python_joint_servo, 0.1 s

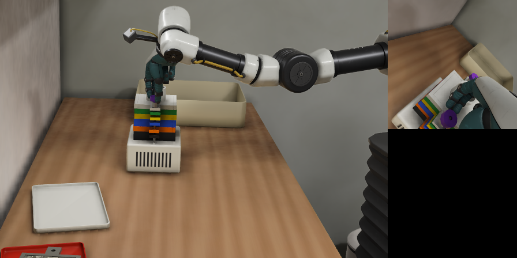R joints 79 -2 33 -39 -103 78, 669 -310 207, 0 0 -100, 7 -100 0, 32, tips 15 23 124, 23 71 125, 6 69 125, -10 40 65, -22 40 58. Torso joints 297. Base. Camera 948 1263 623, -23 -93 -30, -97 22 5
arm.servo_j([1.374, -0.041, 0.572, -0.680, -1.795, 1.361])
arm.gripper.move(0.032)
arm.move_thumb(0.015, 0.023, 0.124)
arm.move_index(0.023, 0.071, 0.125)
arm.move_middle(0.006, 0.069, 0.125)
arm.move_ring(-0.010, 0.040, 0.065)
arm.move_little(-0.022, 0.040, 0.058)
torso.move(0.297)
base.move(0.000, 0.000, 0.000)

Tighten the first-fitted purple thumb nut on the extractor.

arm.servo_j([1.307, -0.037, 0.710, -0.670, -1.784, 1.247])
arm.gripper.move(0.034)
arm.move_index(0.023, 0.072, 0.125)
arm.move_middle(0.006, 0.073, 0.126)
arm.move_ring(-0.010, 0.040, 0.066)
arm.move_little(-0.022, 0.040, 0.059)
